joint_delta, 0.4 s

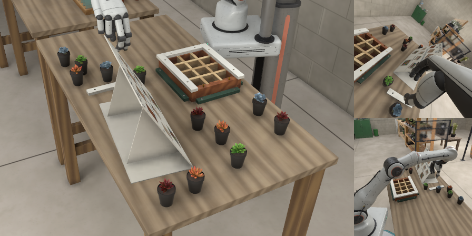R joints -29 41 53 8 97 -116, 591 450 188, 3 2 -100, -36 93 1, 58, tips 21 26 177, 34 107 178, 9 105 178, -14 57 93, -30 55 85. Torso joints 457. Base. Camera 580 1884 914, -11 -79 -60, -99 13 1

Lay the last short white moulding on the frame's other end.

R500494567533440489494t500506500i500496500m500497500r499501499l500501498 B500500500
